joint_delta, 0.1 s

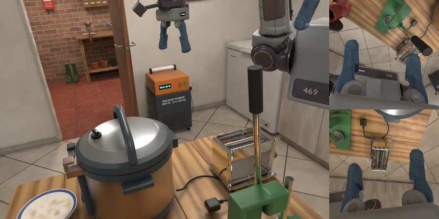R joints 162 -9 -58 92 -79 -70 22, 315 -348 489, 0 0 -100, 0 -100 0, 72. L joints 157 -7 31 57 -32 -102 62, 368 22 560, 0 0 -100, 0 -100 0, 72. Torso joints 563. Base. Camera 747 126 603, -57 -71 -41, -75 65 -8

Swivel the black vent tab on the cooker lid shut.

R500500499500500501499500 L499499500497501498500500 B497486558
